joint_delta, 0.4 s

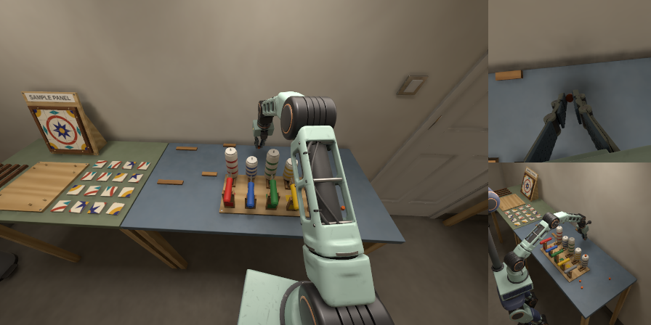R joints -16 55 3 64 -3 42 0, 722 217 83, 30 10 -95, 32 -95 0, 15. Torso joints 397. Base. Camera -1 152 675, 68 14 -72, 21 -98 0

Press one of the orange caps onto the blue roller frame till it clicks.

R492367505604502530506485 B500500500
